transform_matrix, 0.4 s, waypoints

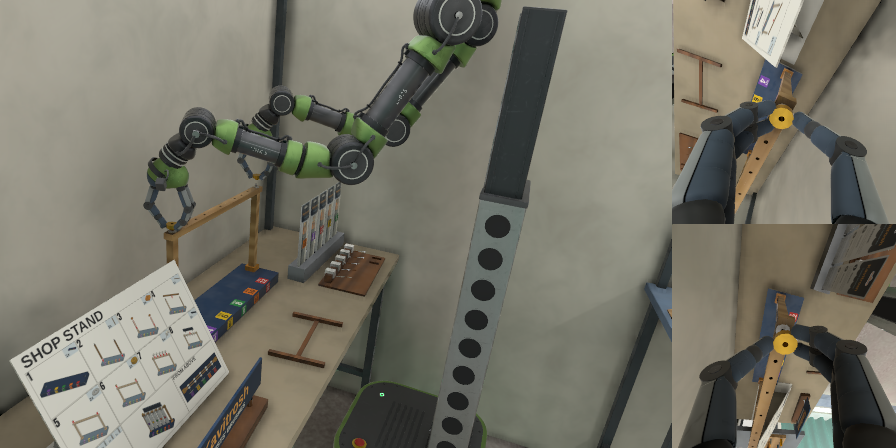R 602 89 358, -4 -2 -100, -93 -37 4, 18, tips 0 -19 145, 12 16 146, -12 17 146. L 587 516 339, -3 -2 -100, 93 37 -4, 18, tips 0 17 145, 12 -17 147, -12 -18 146. Base. Camera -125 1424 794, 30 -88 -36, -93 -36 10
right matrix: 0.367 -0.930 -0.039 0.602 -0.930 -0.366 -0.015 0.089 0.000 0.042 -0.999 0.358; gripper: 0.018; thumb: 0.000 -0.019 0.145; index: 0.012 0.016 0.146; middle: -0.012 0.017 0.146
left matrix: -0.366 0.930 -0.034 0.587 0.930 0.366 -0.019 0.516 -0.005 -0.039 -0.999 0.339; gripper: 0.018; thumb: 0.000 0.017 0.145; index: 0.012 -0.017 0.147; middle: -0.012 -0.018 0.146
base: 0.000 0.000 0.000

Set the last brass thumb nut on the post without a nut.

right matrix: 0.358 -0.933 -0.032 0.602 -0.934 -0.358 -0.012 0.088 -0.001 0.034 -0.999 0.350; gripper: 0.003; thumb: 0.000 -0.010 0.142; index: 0.012 0.009 0.144; middle: -0.012 0.009 0.144
left gripper: 0.003; thumb: 0.000 0.008 0.142; index: 0.012 -0.007 0.143; middle: -0.012 -0.010 0.144
